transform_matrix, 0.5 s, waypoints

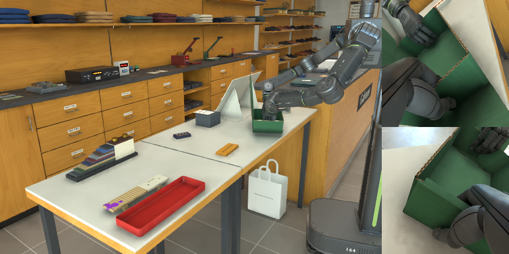R 495 -98 816, -11 -10 -99, -6 99 -10, 6, tips 14 29 104, 18 47 105, 4 49 104, -10 50 102, -23 49 92. L 462 147 840, 1 -3 -100, -24 97 -3, 0, tips 13 -34 103, 18 -43 106, 3 -43 105, -10 -46 100, -23 -53 91. Base. Camera 298 1811 1372, 34 -89 -31, -94 -35 -3
right matrix: -0.992 -0.058 -0.110 0.495 -0.046 0.993 -0.104 -0.098 0.116 -0.098 -0.988 0.816; gripper: 0.006; thumb: 0.014 0.029 0.104; index: 0.018 0.047 0.105; middle: 0.004 0.049 0.104; ring: -0.010 0.050 0.102; little: -0.023 0.049 0.092
left matrix: -0.971 -0.240 0.007 0.462 -0.240 0.970 -0.027 0.147 0.000 -0.027 -1.000 0.840; gripper: 0.000; thumb: 0.013 -0.034 0.103; index: 0.018 -0.043 0.106; middle: 0.003 -0.043 0.105; ring: -0.010 -0.046 0.100; little: -0.023 -0.053 0.091
base: 0.000 0.000 0.000

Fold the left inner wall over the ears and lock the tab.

right matrix: -0.990 -0.055 -0.132 0.493 -0.041 0.993 -0.111 -0.101 0.137 -0.105 -0.985 0.807; gripper: 0.000; thumb: 0.013 0.037 0.102; index: 0.018 0.043 0.103; middle: 0.004 0.048 0.104; ring: -0.011 0.049 0.101; little: -0.023 0.048 0.091
left matrix: -0.971 -0.239 0.005 0.463 -0.239 0.971 -0.024 0.140 0.001 -0.025 -1.000 0.839; thumb: 0.019 -0.068 0.080; index: 0.015 -0.018 0.092; middle: 0.004 -0.032 0.098; little: -0.023 -0.052 0.091
